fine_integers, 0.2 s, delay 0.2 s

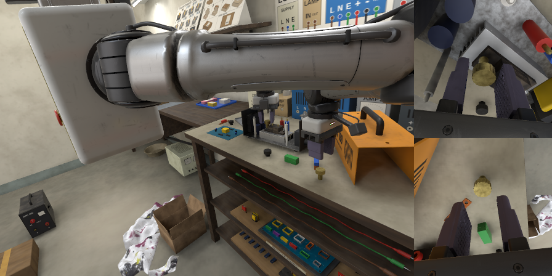R 456 -296 90, 0 0 -100, -100 8 0, 32. L 587 19 87, 0 0 -100, 53 -85 0, 32. Base. Camera -65 -604 395, 46 81 -37, 83 -54 -16
45554,-29610,9035,-21310,23050,23,3214,58717,1886,8734,30199,8636,-31,3212,0,0,0

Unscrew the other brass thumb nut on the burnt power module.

45572,-29610,9047,-21324,23040,27,3214,58790,1871,8795,30900,-5711,39,3212,2,11,-2
